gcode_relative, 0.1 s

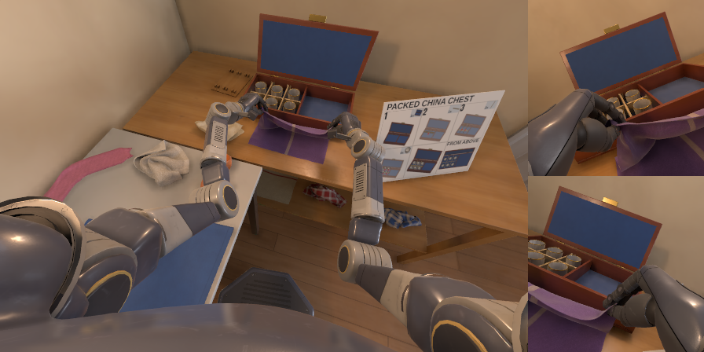R 698 -158 899, 46 31 -83, 89 -12 45, 0, tips 15 43 125, 27 48 125, 7 50 126, -10 43 56, -22 42 51. L 740 117 900, 36 -42 -83, -89 12 -44, 0, tips 15 -55 118, 26 -56 126, 4 -46 121, -10 -43 56, -22 -41 51. Base. Head 9 59. Camera 102 11 1477, 51 8 -86, 16 -99 0

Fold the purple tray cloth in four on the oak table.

T1 G91 G1 X-5.9 Y0.8 Z-5.0 A0.3 B0.8 C0.0 S0.2
T2 G91 G1 X-5.6 Y0.9 Z-5.2 A0.3 B0.8 C0.0 S0.0
